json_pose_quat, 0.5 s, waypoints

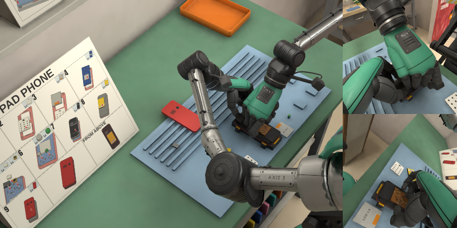R 354 14 33, 0 0 -100, 1 100 0, 24, tips 16 20 106, 16 74 108, 6 44 74, -10 40 66, -21 39 60. L 410 14 53, -42 11 -90, 26 96 0, 7, tips 16 -31 124, 15 -62 125, 6 -44 74, -10 -40 66, -22 -39 59. Base. Camera -29 835 1180, 41 -48 -78, -77 -64 -1
{"right": {"position": [0.354, 0.014, 0.033], "rotation": [0.001, -0.004, -1.000, -0.002], "gripper": 0.024, "thumb": [0.016, 0.020, 0.106], "index": [0.016, 0.074, 0.108], "middle": [0.006, 0.044, 0.074], "ring": [-0.010, 0.040, 0.066], "little": [-0.021, 0.039, 0.060]}, "left": {"position": [0.410, 0.014, 0.053], "rotation": [0.222, -0.129, -0.966, -0.029], "gripper": 0.007, "thumb": [0.016, -0.031, 0.124], "index": [0.015, -0.062, 0.125], "middle": [0.006, -0.044, 0.074], "ring": [-0.010, -0.040, 0.066], "little": [-0.022, -0.039, 0.059]}, "base": [0.000, 0.000, 0.000]}

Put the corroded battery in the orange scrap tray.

{"right": {"position": [0.354, 0.015, 0.034], "rotation": [0.000, -0.004, -1.000, -0.002], "gripper": 0.018, "thumb": [0.017, 0.024, 0.106], "index": [0.017, 0.069, 0.108], "middle": [0.006, 0.044, 0.075]}, "left": {"position": [0.409, 0.014, 0.046], "rotation": [0.222, -0.129, -0.966, -0.030], "thumb": [0.015, -0.031, 0.124], "little": [-0.021, -0.040, 0.059]}}
